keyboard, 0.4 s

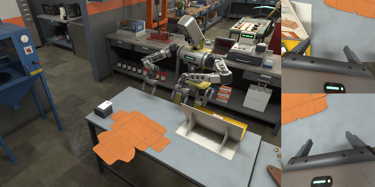R 40 943 1436, -31 90 -30, -69 0 72, 110. L 283 923 1254, -25 94 -24, -70 0 72, 110. Base. Camera 1883, -2 56 83, 100 3 0

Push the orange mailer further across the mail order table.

R> a51 f14 s69 k6 q1 j3 L> a56 f19 s61 k3 q1 j6
